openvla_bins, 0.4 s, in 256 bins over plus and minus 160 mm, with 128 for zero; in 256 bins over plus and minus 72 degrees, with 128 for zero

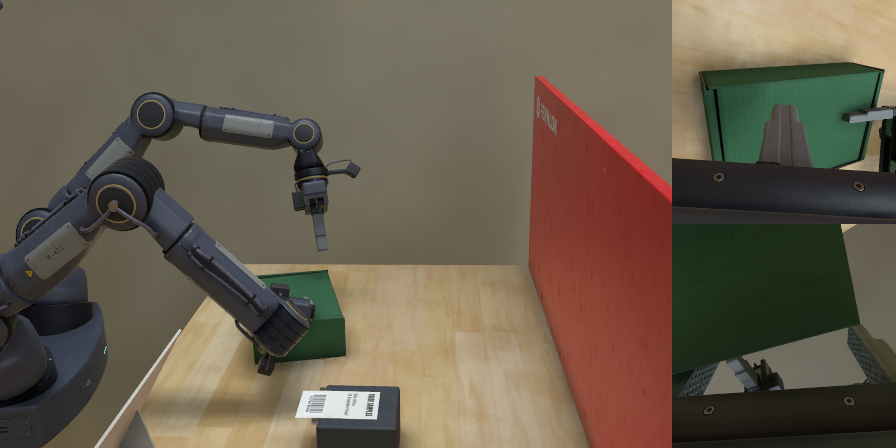R -114 139 1456, -12 -11 99, -98 -14 -14, 106. L -28 42 1587, 15 98 -14, 4 -14 -99, 0. Base. Camera 649, -4 -96 -29

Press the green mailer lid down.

129 110 96 119 137 119 153 119 124 132 121 89 136 0 128 128 128
